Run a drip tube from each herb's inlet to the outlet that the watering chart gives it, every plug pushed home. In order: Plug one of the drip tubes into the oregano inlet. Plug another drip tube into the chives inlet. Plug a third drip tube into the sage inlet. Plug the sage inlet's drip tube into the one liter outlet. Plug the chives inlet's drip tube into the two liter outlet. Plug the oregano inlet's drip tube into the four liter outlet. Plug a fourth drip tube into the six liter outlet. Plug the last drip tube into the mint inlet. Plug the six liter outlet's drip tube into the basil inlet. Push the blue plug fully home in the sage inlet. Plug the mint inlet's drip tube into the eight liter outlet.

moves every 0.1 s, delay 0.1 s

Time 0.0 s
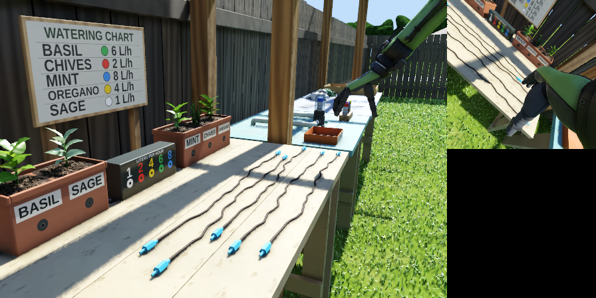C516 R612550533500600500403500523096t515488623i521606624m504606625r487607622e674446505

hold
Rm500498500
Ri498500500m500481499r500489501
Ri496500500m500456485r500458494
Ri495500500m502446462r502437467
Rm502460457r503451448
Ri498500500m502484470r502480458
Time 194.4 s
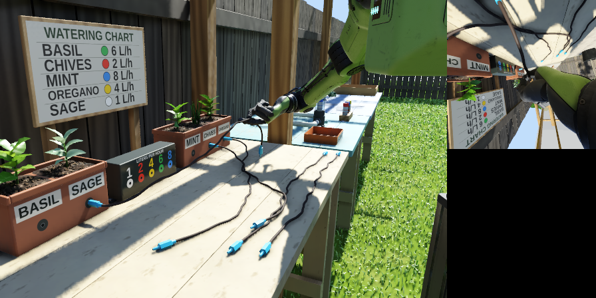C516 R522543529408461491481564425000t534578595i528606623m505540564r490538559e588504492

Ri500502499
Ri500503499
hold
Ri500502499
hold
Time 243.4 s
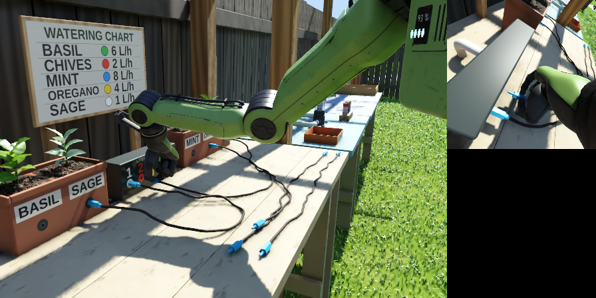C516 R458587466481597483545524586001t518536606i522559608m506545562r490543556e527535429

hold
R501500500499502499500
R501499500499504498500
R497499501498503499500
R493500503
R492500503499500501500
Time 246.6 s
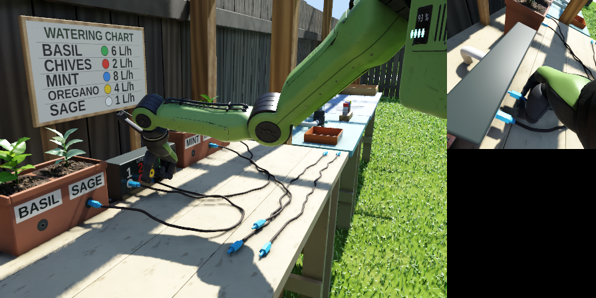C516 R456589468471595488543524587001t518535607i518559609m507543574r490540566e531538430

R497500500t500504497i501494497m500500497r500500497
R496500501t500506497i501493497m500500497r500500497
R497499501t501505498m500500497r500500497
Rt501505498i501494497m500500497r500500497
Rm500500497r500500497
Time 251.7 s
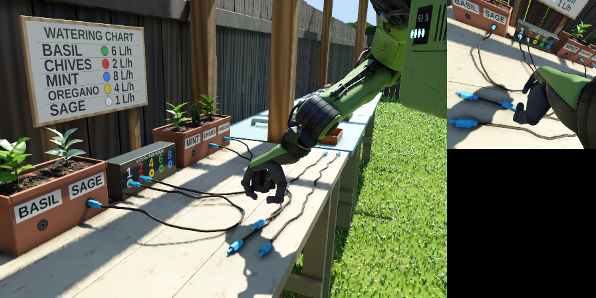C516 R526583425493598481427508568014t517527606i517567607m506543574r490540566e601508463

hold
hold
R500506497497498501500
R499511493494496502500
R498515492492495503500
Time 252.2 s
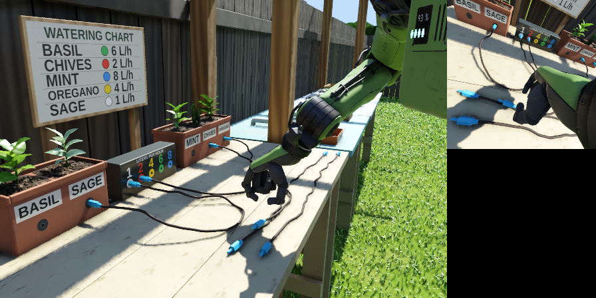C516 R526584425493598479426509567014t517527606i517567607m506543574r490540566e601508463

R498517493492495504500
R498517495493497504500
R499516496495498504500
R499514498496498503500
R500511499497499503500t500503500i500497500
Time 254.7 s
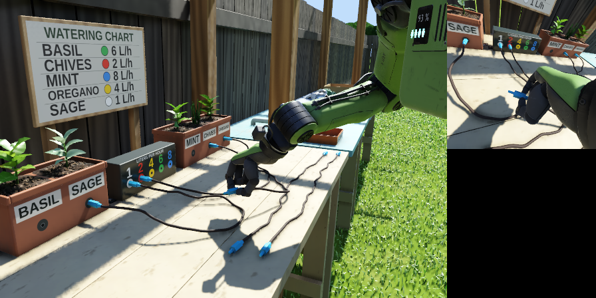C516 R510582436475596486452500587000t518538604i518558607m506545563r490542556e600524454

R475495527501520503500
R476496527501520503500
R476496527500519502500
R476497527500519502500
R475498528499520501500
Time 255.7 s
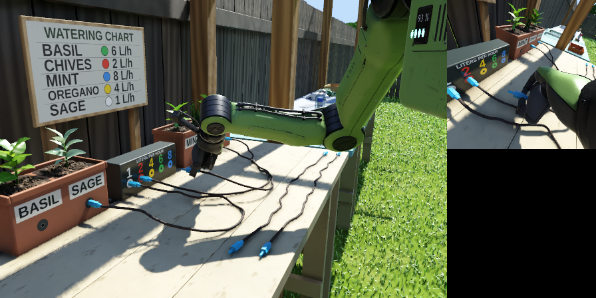C516 R483580464467594505521502598000t518538604i518558607m506545563r490543556e567543441

R475510522494512497500
R479511517494508498500t503519489
R488507510497504499500
hold
hold
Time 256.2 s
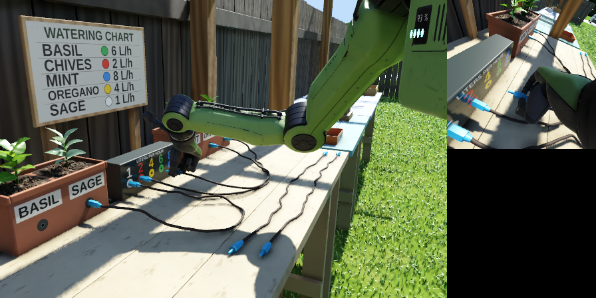C516 R472585474473596501540510591000t518538604i518558607m506545563r490543556e548542437

hold
hold
hold
R494504502498502501500
R488508504497505501500
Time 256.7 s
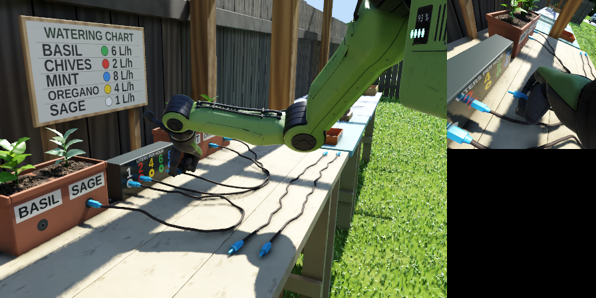C516 R472585474472596501540510591000t518538604i518558607m506545563r490543556e548542437

R484509504496505502500
R485507504497503502500
R488504504498502502500i505478482
R491501504
R495499503499501501500
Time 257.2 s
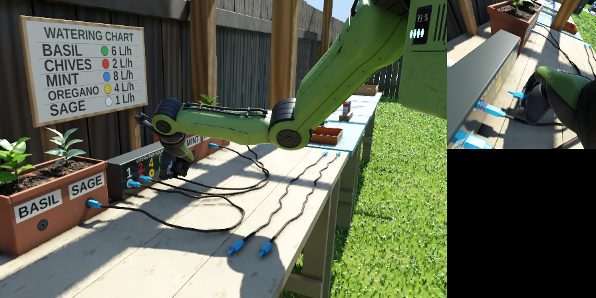C516 R465589476470595498545517588000t518538604i519558607m506545563r490543556e540540434

R498499501
hold
hold
hold
R500500500
Rt503519490i505478482
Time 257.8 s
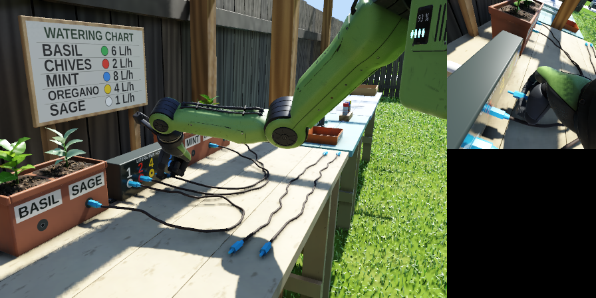C516 R463589477469595497546518587000t518537604i519558607m506545563r490543556e538539434

hold
hold
R497499502501501502500
R493500503501502505500
R492500504
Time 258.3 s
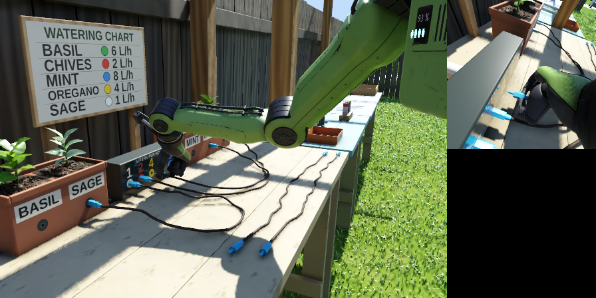C516 R462589477467594498546518587000t518537605i519558607m506545563r490543556e538539434

R493500503500500502500
R494500502
R495500501499500500500
R496499501
R496499502
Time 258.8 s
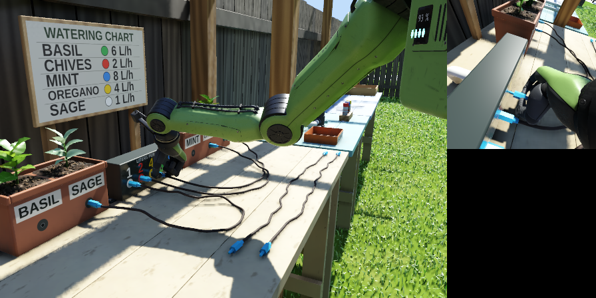C516 R459589479464593497547520586000t517537604i518558607m506545563r490543556e536538434

R496499502500500501500
R496499502
R495499501
hold
R497499500
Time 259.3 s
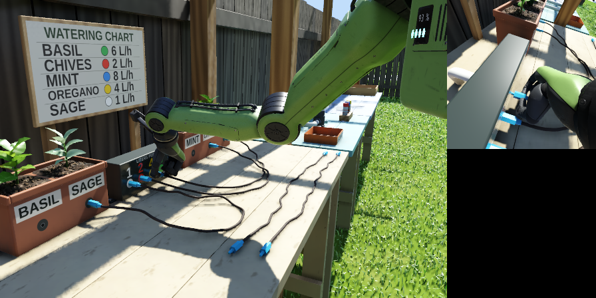C516 R458589479463593497547521586000t517537604i518558607m506545563r490543556e534537434

R497499500500500500500t505519491
hold
hold
R499500500t503515493i504482487
R500500500t501505498i501493496
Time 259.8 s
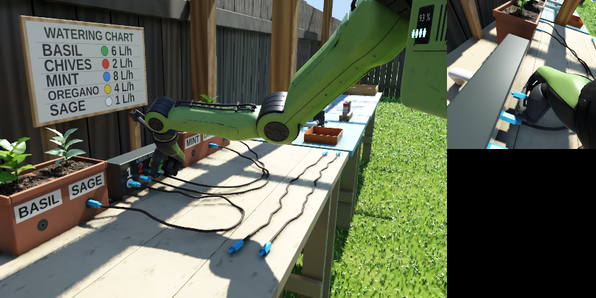C516 R458589479463593497547521586000t517537605i518558607m506545563r490543556e534537434

Rt500499500i500501500
R500500501t500498500i500502500
Rt500497501i500502500
R501499500500500499500i500501499
R503499498500498497500t500498501
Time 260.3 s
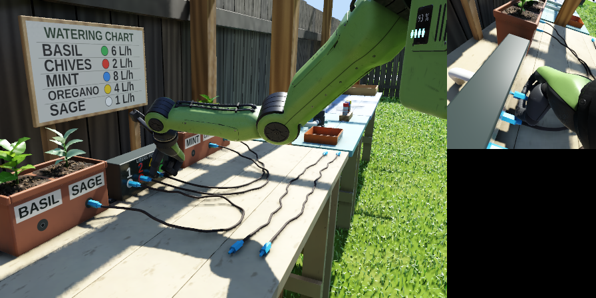C516 R458589479463593497547521586004t517534606i518561607m506545563r490543556e534537434

R506499497500497495500t500503501i500496501m500499512r500497510
R508500497500496494500t500505500i500496501
R508500497500496494500i500496501
R505500498500497496500t500499499i500499499
Rt501500498i501498498m500500498r500501499
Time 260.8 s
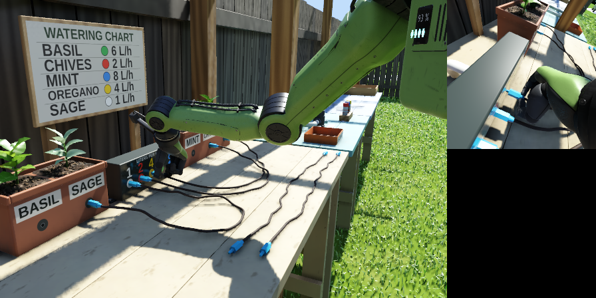C516 R462589478472596495543518589000t517537606i518558608m507544574r490540566e535537434

R499500500t501500499m500500497r500500497
R497499501t500502499i500498499m500500497r500500497
R497499500500500500500t500502500m500500497r500500497
Ri500498500m500500497r500500497
Rm500500497r500501497
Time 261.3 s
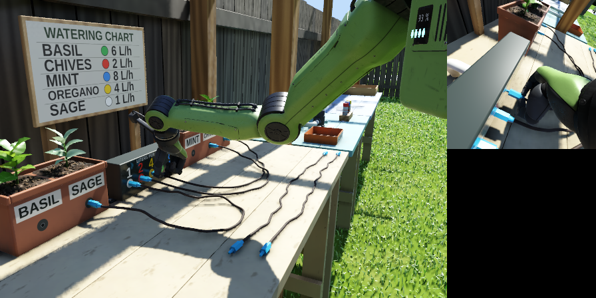C516 R461589478472596494542518589000t517536605i519557607m507544571r490540562e535537434

R500500500500500500500t500502499m500500497
Rt501503499i501497499m500500497r500501498
R499499501r500501498
R498498501m500501498
R496497502t500504498i500496498r500501499
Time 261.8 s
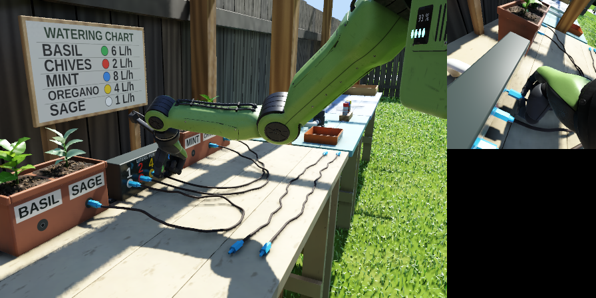C516 R461588478472596494543518589000t517537606i519556607m507544566r490542558e535537434

R494497502499500500500t501504498m500501498r500501499
R492497501t502505498i501495498r500501499
R491497501499500501500t502506498i501494497
R490497502m500500499r500500499
R489497503499499501500t503506497
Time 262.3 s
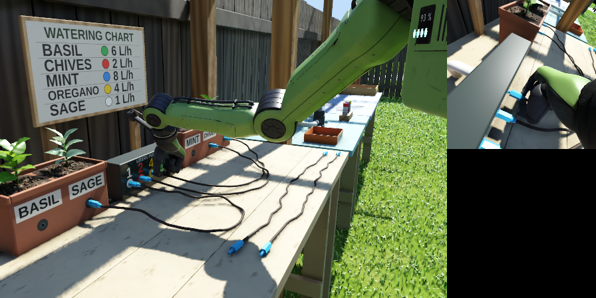C516 R460588479472596493543519588000t515537605i518557608m507545563r490543557e532535434

Ri502493496
hold
hold
hold
R496498500i501492496
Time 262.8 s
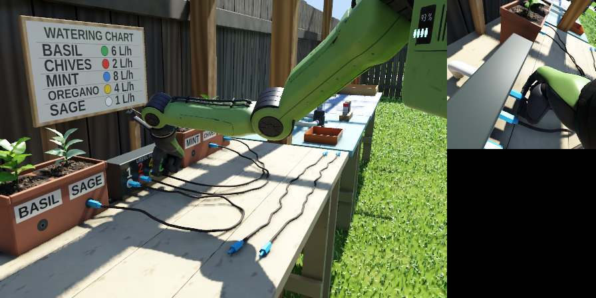C516 R459588479472596492543520588000t515538605i519557608m507545563r490543556e531535434

R499499500500500500500t503502499i500496498m500499502r500499502
R499499500500500499500t502495502i499504499m500499506r500498506
R499499500t501490501i498509500m500497508r500498508
Rt501490501i499509500m500499508r500498507
R502498500t500496500i499504500m499500506r500500504
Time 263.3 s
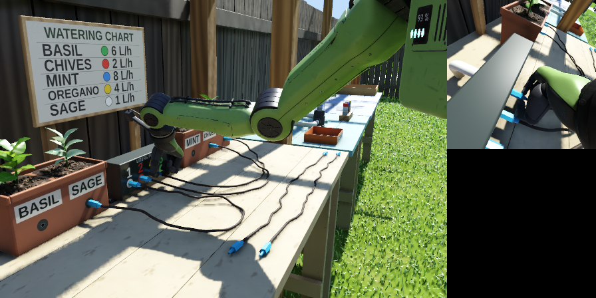C516 R459588479473596492543519588007t517531606i518564608m507542570r490540563e531535434

R506491500501501499500t500497500i499502500r500500502
R511482499503503499500i500501500m500501501
R517472499505504499500
R522466498506505499500
R527463498508507501500
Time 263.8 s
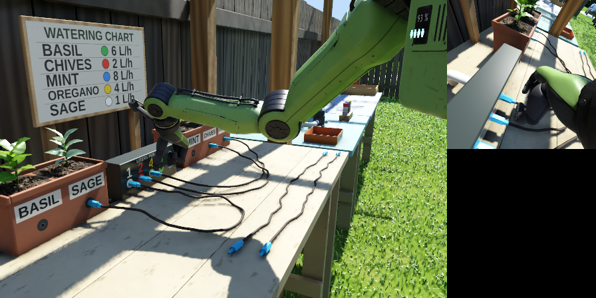C516 R464579479474596498547514587014t517527606i517567608m506543574r490540566e535536436

R531463500510509503500
R533469504511510504500
R533478507511510504500
R529494509508511503500
R522508510504512501500
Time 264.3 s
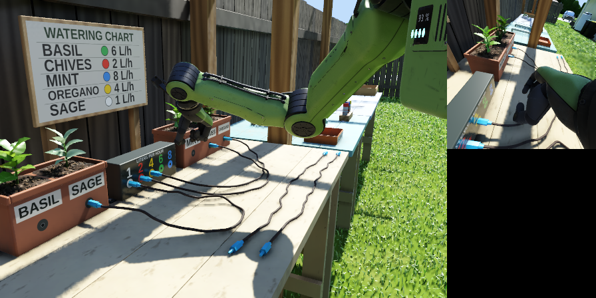C516 R480563481469593521560502580014t517527606i517567608m506544574r490540566e550536445

R513515508500511499500
R506514504497509497500
R502508501
hold
hold
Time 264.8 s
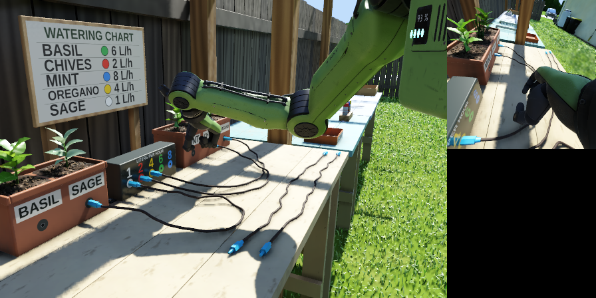C516 R485569484474594524572502570014t517527606i517567608m506544574r490540566e552536445

hold
hold
hold
B497500498
B488500489
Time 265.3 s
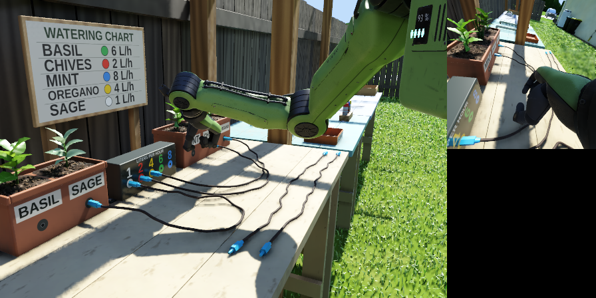C516 R486569484475594524571501570014t517527606i517567608m506544574r490540566e552536445

B476501476
B463501462
R505498501 B452502452
B443503443
B437504438
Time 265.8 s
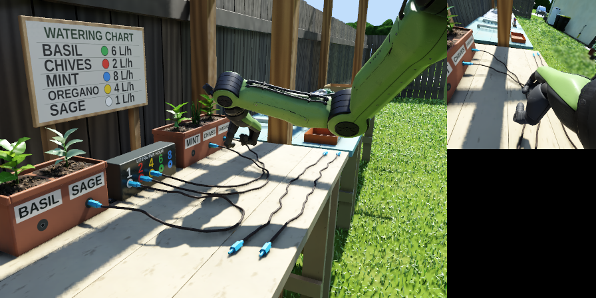C516 R520569495478594527579501561014t517526606i517567608m506544574r490540566e576536448

B434504437
B435504437
B438504440
R499500499500501500500 B444503446
B452502455
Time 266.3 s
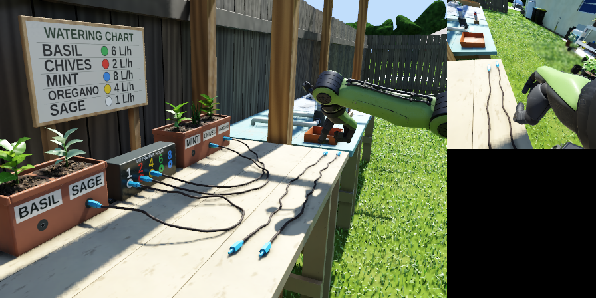C516 R591569503484594531591502541014t517526606i517567608m506544574r490540566e634536445

B463502464
B475501476
B488501489
R496500501500499500500 B501500492
B513500482
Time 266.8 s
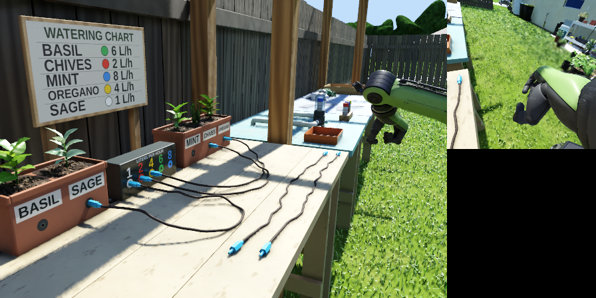C516 R620569501487594533595502531014t517526606i517567608m506544574r490540566e662536438

R499501501500500499500 B524500465
B532499448
R501501501 B539498435
B545497429
B547497427
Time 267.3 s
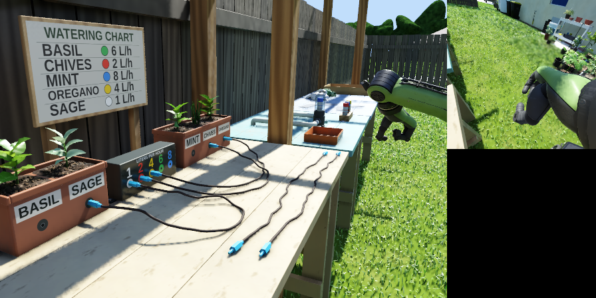C516 R634569513493594535599501516014t517526606i517567608m506544574r490540566e665536442

B547497427
R501500500 B544497431
B539498439
R501500499 B531498451
B522499466
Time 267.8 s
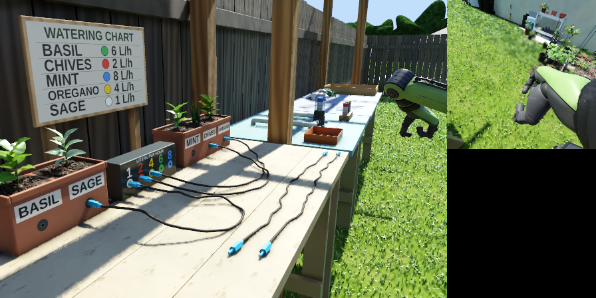C516 R660569525502594535600501492014t517526606i517567608m506544574r490540566e673536449

B512499482
R499498498 B508500500
B515500517
R499499500500500500500 B530501534
R496502504 B544502547
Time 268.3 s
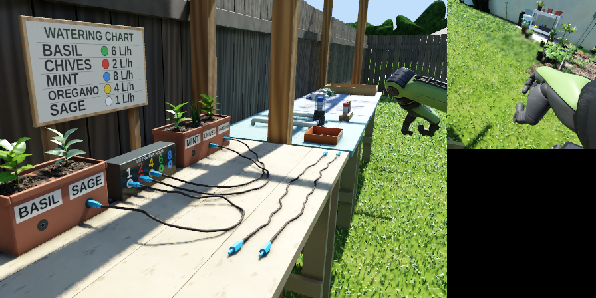C516 R659568529502593536599502490014t517526606i517567608m506544574r490540566e672536453

B554502557
R496501502 B559503561
B560503563
B556503559
B547502549
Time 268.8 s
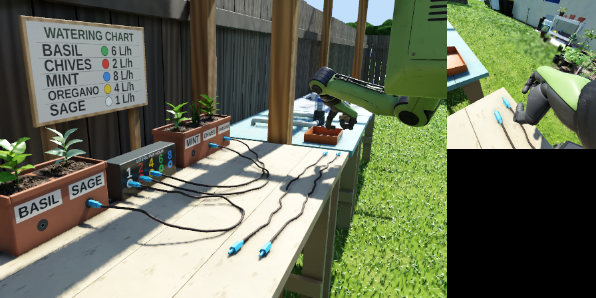C516 R599569555494594534599502511014t517526606i517567608m506544574r490540566e633536481

R501499499 B535501536
B521501521
R504498498
R504498498
hold
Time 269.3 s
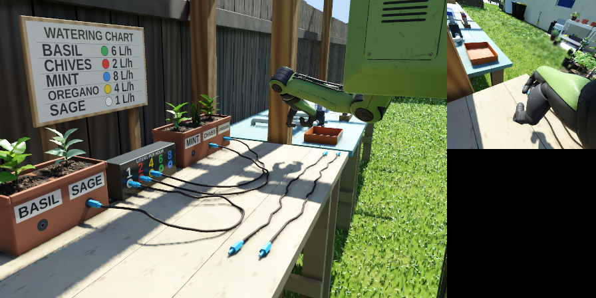C516 R573569562492594534598501521014t517526606i517567608m506544574r490540566e608536494

hold
hold
hold
hold
hold
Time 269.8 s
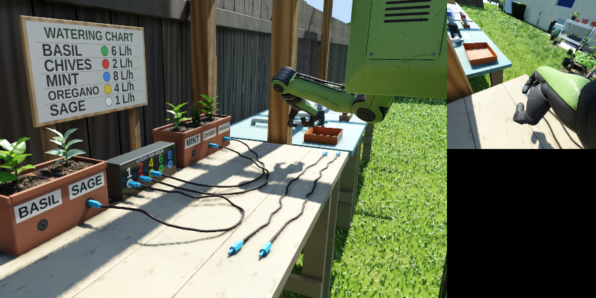C516 R573569562492594534598501520014t517526606i517567608m506544574r490540566e608536494

R508501502504503500500
R516504505506507500500
R518509509504512500500
R516513512500516501500
R512514513497518501500
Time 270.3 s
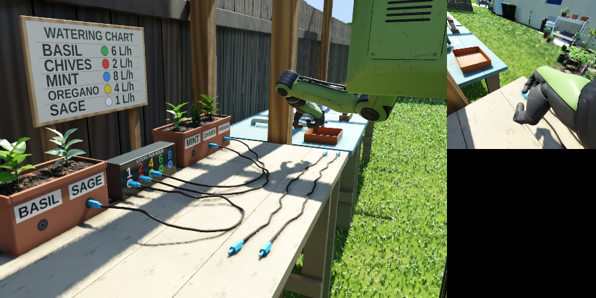C516 R580571565496592540600501508014t517526606i517567608m506544574r490540566e610536494

R510513512495518501500
R509510509494517501500
R510508507494517501500
R510506505494517501500
R509505502494517501500
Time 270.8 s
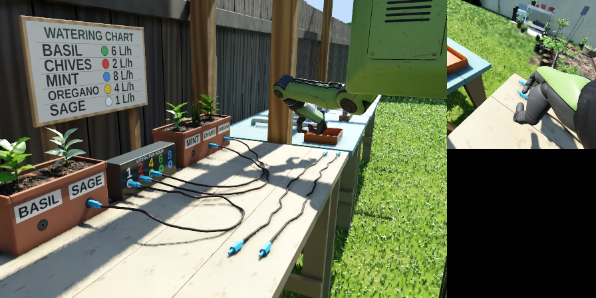C516 R586577570505595530597503476014t517526606i517567608m506544574r490540566e599532499

R508504499494517501500
R508503496493517501500
R508501493493516500500
R509500491493516500500
R510499488494516499500
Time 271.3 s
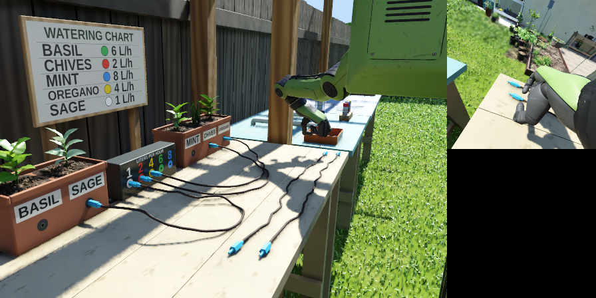C516 R590579568511598516585499447014t517526606i517567608m506544574r490540566e588522505

R511499487495514498500
R510504489498509496500
R508508492501505495500
R504507495502502496500
hold
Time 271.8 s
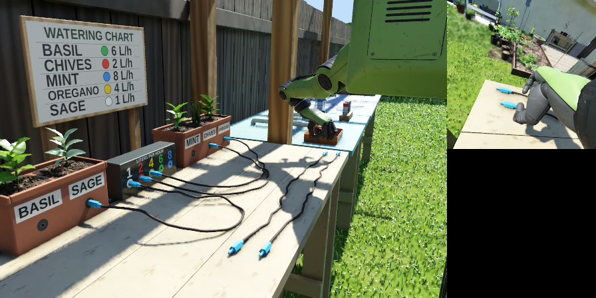C516 R595581562519598509573492433014t517526606i517567608m506544574r490540566e585518507

hold
hold
R502507501502496499500
R504514502505493498500
R505519502507491497500
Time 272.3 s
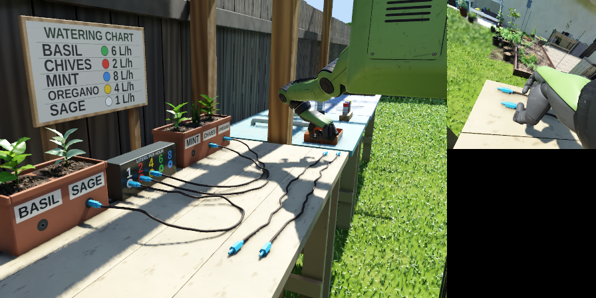C516 R596584563520597512576493435014t517526606i517567608m506544574r490540566e586520506

R504520502507491498500
R503520501506492499500
R502517501505494500500
R501515500504495500500
R500513500504496500500t500503500i500497500
